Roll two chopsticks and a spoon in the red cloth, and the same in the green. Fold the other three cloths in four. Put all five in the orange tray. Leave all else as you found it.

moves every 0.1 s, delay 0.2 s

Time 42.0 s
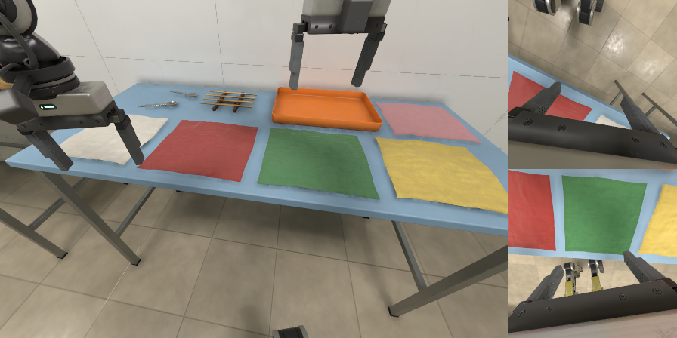C543 R528530341500600500599500512110e580487292 L430554313500600500401500488110e379510263 E493543

hold
E502510
E507534
E513561
E516576
E514568
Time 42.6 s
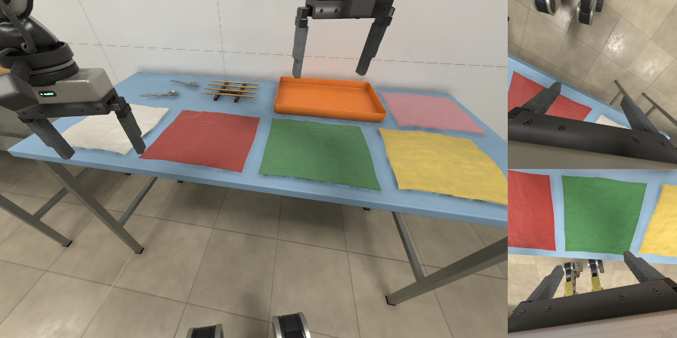C550 R531528342500600500600500510110e581484291 L431551316500600500400500490110e380508267 E494549

hold
hold
hold
hold
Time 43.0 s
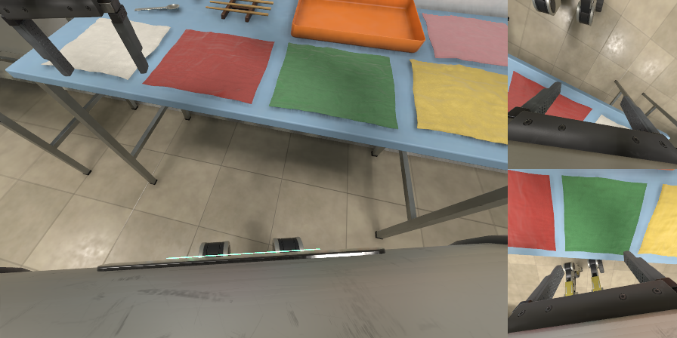C563 R536524344500600500600500506110e584480292 L435547323500600500400500495110e381504277 E497562

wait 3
B502500502
B509500512
B519500528
L499501501 B531501544
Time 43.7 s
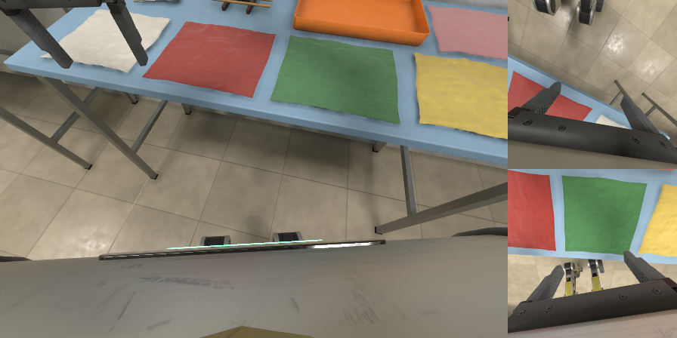C563 R536524345500600500600500505110e583480294 L436547324500600500400500495110e381504277 E497563

R498501501 B540502556
L499501500 B547503565
R499500501 B550503570
L499500500 B550503570
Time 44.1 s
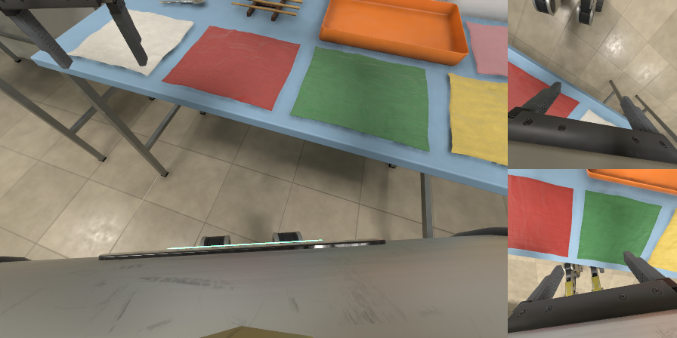C563 R536524345500600500600500505110e584480292 L435547324500600500400500495110e381504277 E497563

B546503565
B540503557
B532502546
B521501531
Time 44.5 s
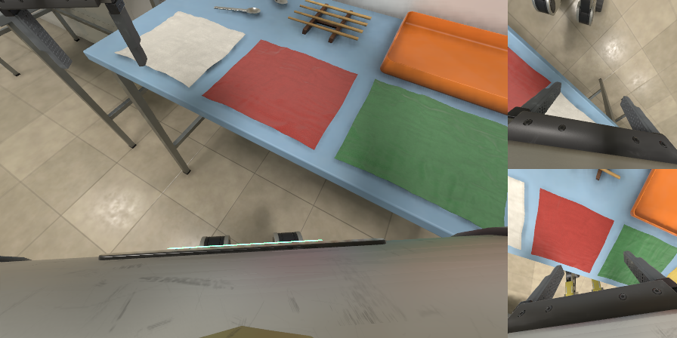C563 R536524345500600500600500505110e583480292 L435547323500600500400500495110e381504277 E497563

B509500514
R502499498 L502499500
B500500500
B502500503
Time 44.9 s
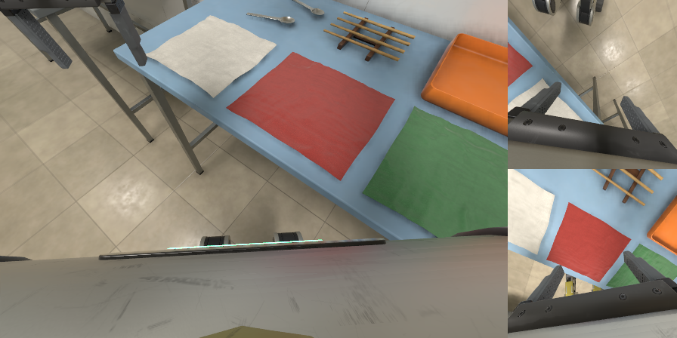C563 R536524345500600500600500505110e584480292 L435547323500600500400500495110e381504276 E497563

L499501500 B504500505
B505500506
B505500507
B506500508
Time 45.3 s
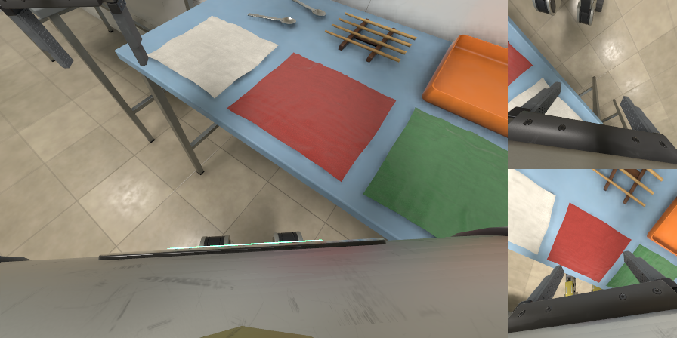C563 R536524345500600500600500505110e584480292 L436547324500600500400500495110e382504277 E497563

B507500509
B507500510
B508500511
B509500512
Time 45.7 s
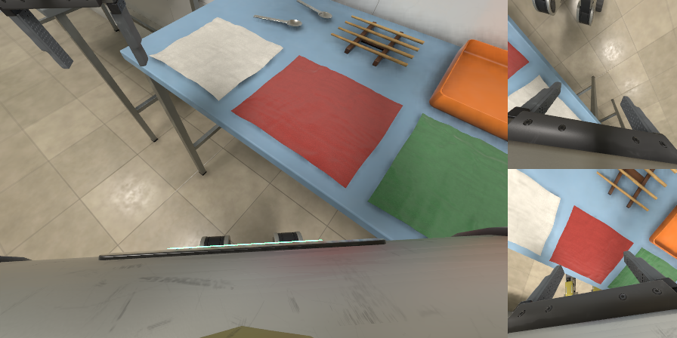C563 R536524345500600500600500505110e584480292 L436547324500600500400500495110e381504277 E497563

B509500513
B509500514
B510500514
B511500514
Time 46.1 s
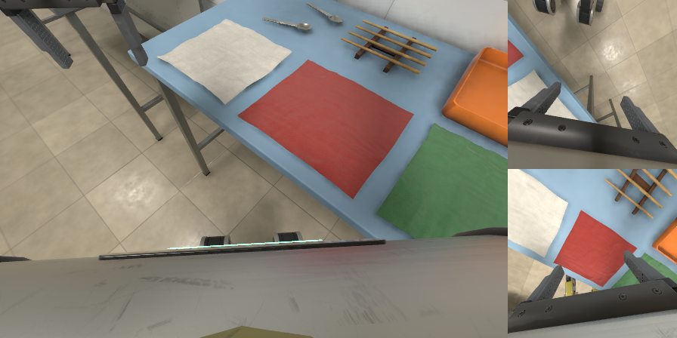C563 R536524345500600500600500505110e583480293 L436547324500600500400500495110e381504277 E497563

B511500515
B511500516
B510500516
B511501515
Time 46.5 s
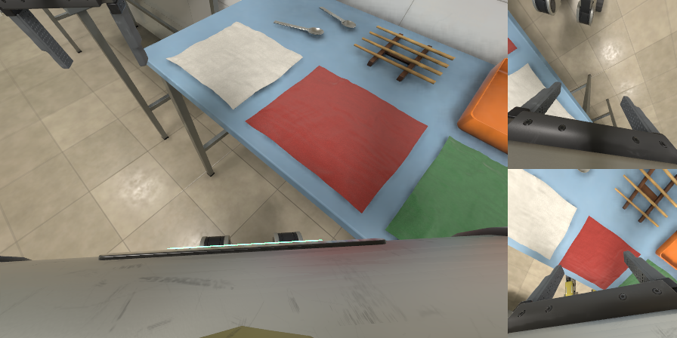C563 R536524345500600500600500505110e584480292 L436547324500600500400500495110e381504277 E497563

B511501515
B511500515
B510500515
B510500514
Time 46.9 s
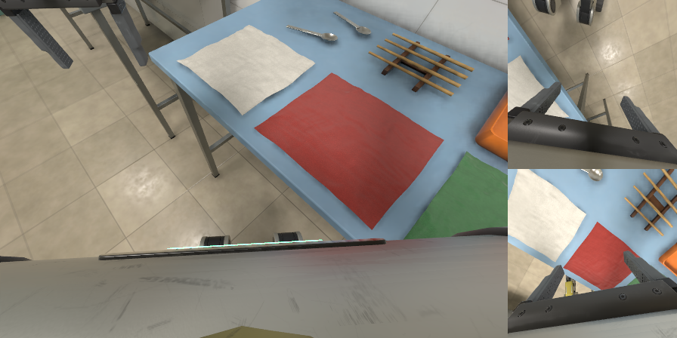C563 R536524345500600500600500505110e584480292 L436547324500600500400500495110e381504277 E497563

B510500513
B509500513
B508500513
B508500512
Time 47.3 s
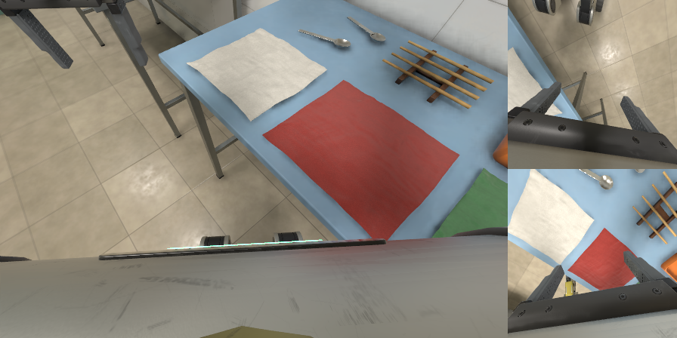C563 R536524345500600500600500505110e584480292 L436547324500600500400500495110e381504277 E497563

B508500510
B507500509
B506500508
B505500507
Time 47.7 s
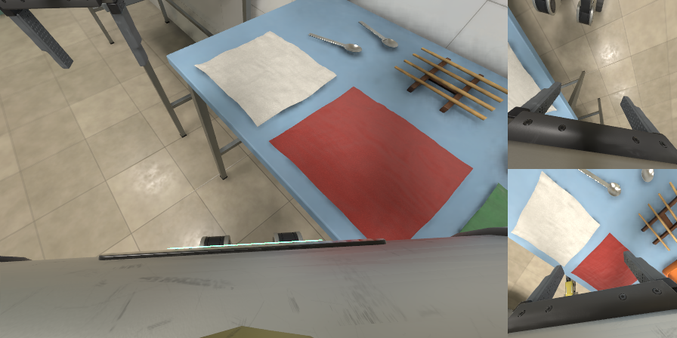C563 R536524345500600500600500505110e584480292 L436547324500600500400500495110e381504277 E497563

B504500506
B503500505
hold
B501500502
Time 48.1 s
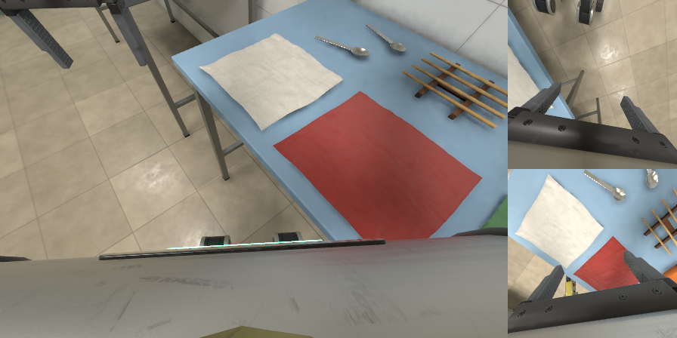C563 R536524345500600500600500505110e584480292 L436547324500600500400500495110e381504277 E497563

hold
hold
hold
hold
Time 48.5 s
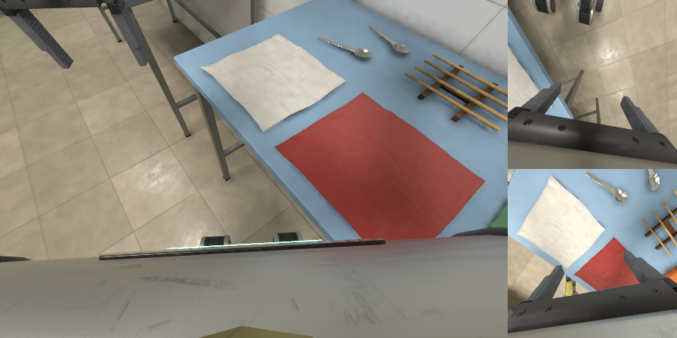C563 R536524345500600500600500505110e584480292 L436547324500600500400500495110e381504277 E497563

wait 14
R505502500500504500500
R510505500500509499496
R516508500501513499500
R519509500501516499496
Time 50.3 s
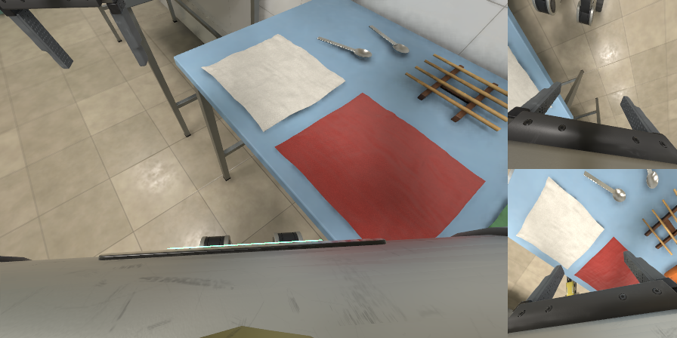C563 R537524345500600500600500501110e584480292 L436547324500600500400500495110e381504277 E497563

R521510500500518498500
R521510501500518498497
R521511501501518498500
R521510500501518499500
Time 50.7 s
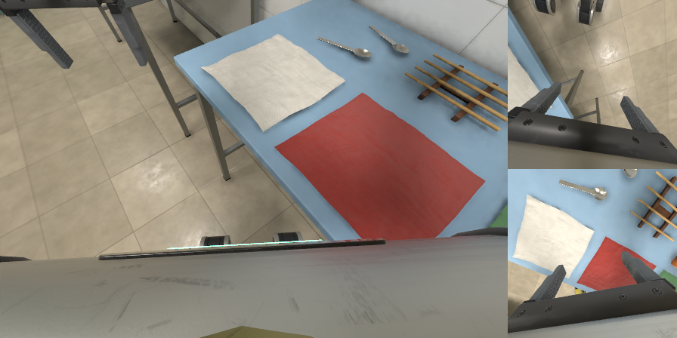C563 R547529345503600500597497474100e590482289 L436547324500600500400500495110e381504277 E497563

R521510500500518499500e509501493
R521510500500518498495
R520510501501518498500
R521510501501517498500
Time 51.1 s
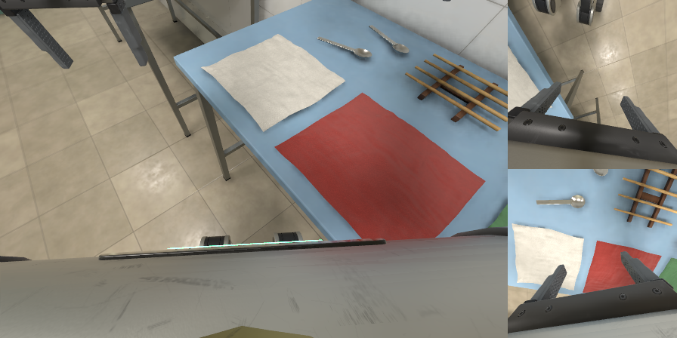C563 R555533345505600500588496452095e594483287 L436547324500600500400500495110e381504277 E497563

R521510500500517498500
R520510500500518499495
R521511500501518499500
R521511500501518498497e510511497
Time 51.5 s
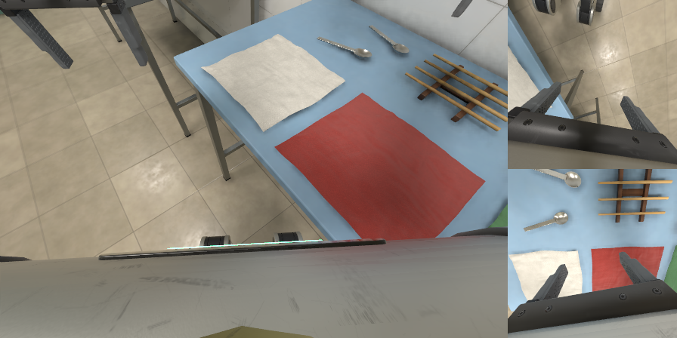C563 R564537345507600499569494428090e598485284 L436547324500600500400500495110e381504277 E497563

R521510500500518498500
R521510501500518498500
R521510501501517498500
R521510500501517498495
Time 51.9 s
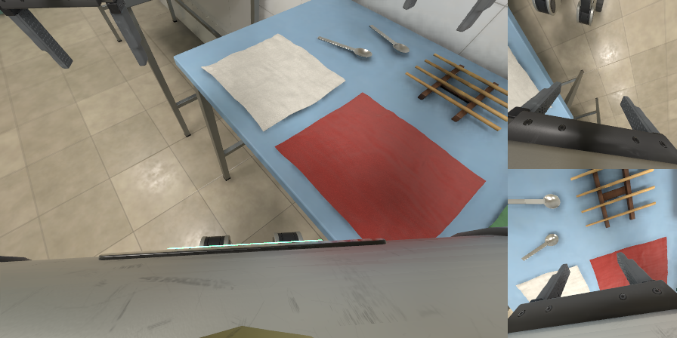C563 R572541345509600498550493414087e601488283 L436547324500600500400500495110e381504277 E497563

R521510500501518499500
R521510500501518499497
R521510500500518498500e507511499
R520510501500518498500e508515499
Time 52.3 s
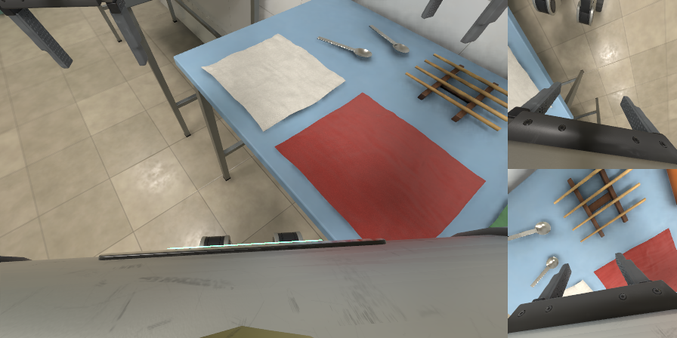C563 R583546345511599496522494403079e605492281 L436547324500600500400500495110e381504277 E497563

R521510501501518498500
R521510500501517498495
R521510500501517499500
R520511500500518499497
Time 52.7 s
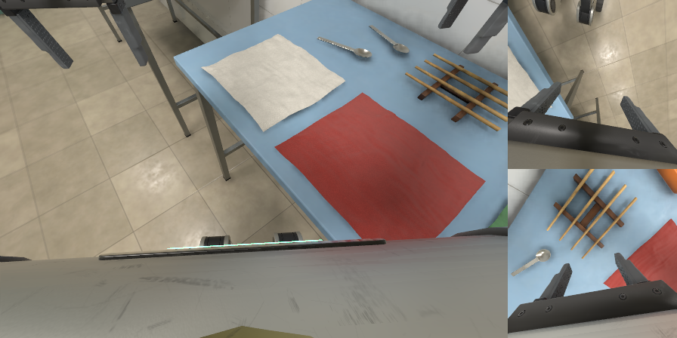C563 R590550345512599494499494400074e607496281 L436547324500600500400500495110e381504277 E497563

R521511500500518498500
R521510501501518498500e504510500
R521509501501518498500
R521510500501518498495
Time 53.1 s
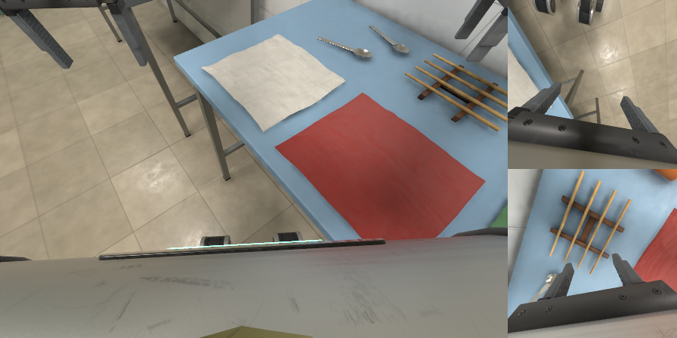C563 R600555346512599491473495404071e609498280 L436547324500600500400500495110e381504277 E497563

R520510500501517498500
R521510500501517499500
R521510501500518499500
R521511501500518498495
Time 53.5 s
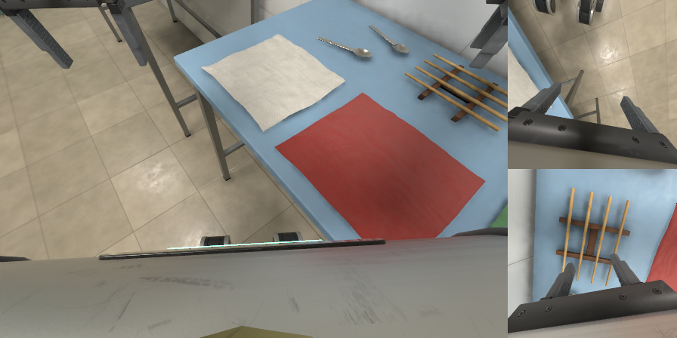C563 R608559346512599489448497415066e610502280 L436547324500600500400500495110e381504277 E497563

R520510501501517498500
R520510500501517498500
R516508500500514499500
R511505500500509499500
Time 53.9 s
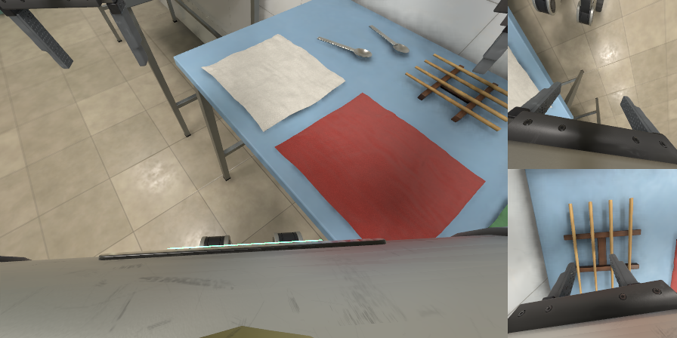C563 R617563346511599487427499431061e610504281 L436547324500600500400500495110e381504277 E497563

R505502500501505499500
hold
R500500500500500500500
hold
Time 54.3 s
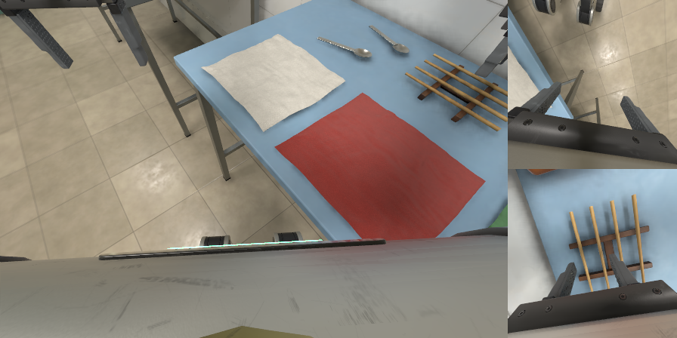C563 R621565346510599486419500441061e610506282 L436547324500600500400500495110e381504277 E497563

hold
E498500
E482496
E452488
E419480
E397474
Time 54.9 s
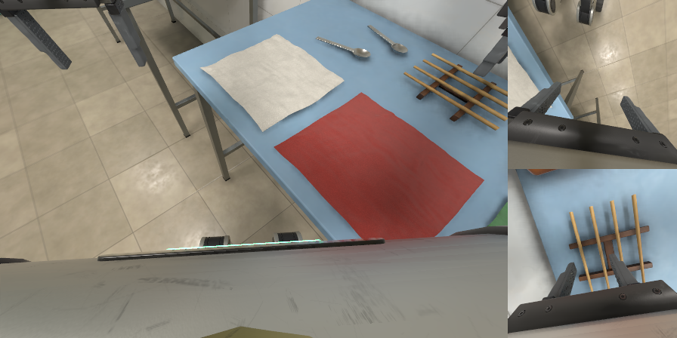C563 R617565350511598486422500438061e608506286 L432547321500600500400500491110e380504273 E495562

E393473
E410477
E442486
hold
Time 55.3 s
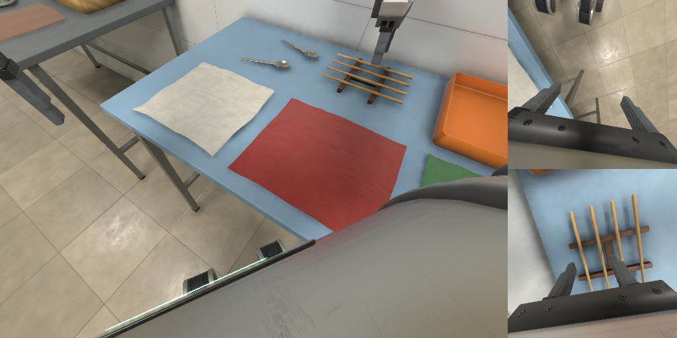C558 R569567384515598491448500414061e583507320 L406549292500600500410500457110e374505228 E474557

hold
hold
hold
hold
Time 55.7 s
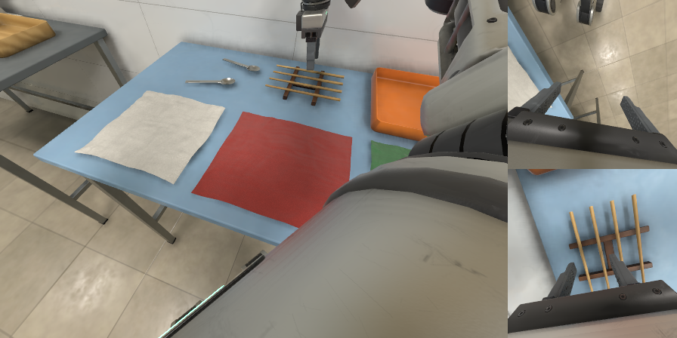C555 R537568395516598494466500406061e563508335 L396550272500600500420500440110e377506203 E463555

hold
R500505500
R500511500
R499517500e501509501
R499519500e501512502
R500517500e501511502
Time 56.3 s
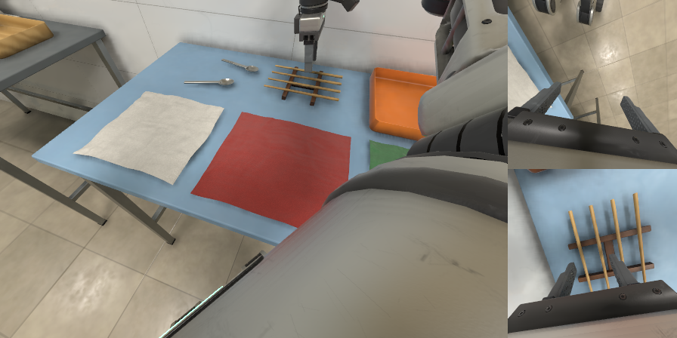C555 R537570395516598494467500406061e563509335 L395550272500600500420500440110e377506203 E463554

R500511500
R500505500
hold
hold
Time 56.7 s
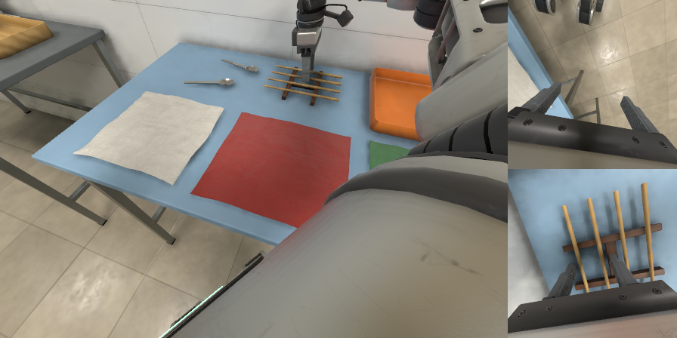C555 R537577395516598494466500406061e563513336 L395550272500600500420500440110e377506203 E463554

R500500500
R500500500500500500496
hold
R500500500500500500496
hold
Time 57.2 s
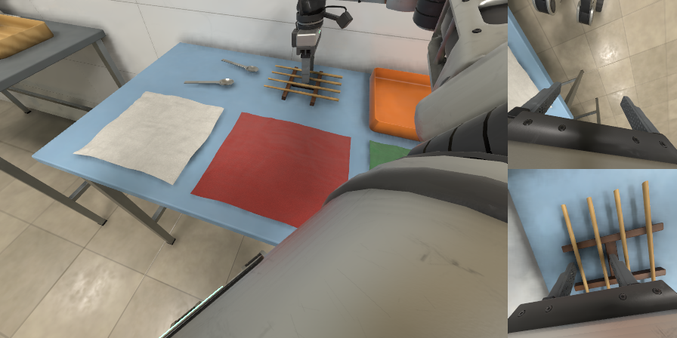C555 R537577395516598494466500406058e563513336 L395550272500600500420500440110e377506203 E463554

R500500500500500500496
hold
R500500500500500500496
hold
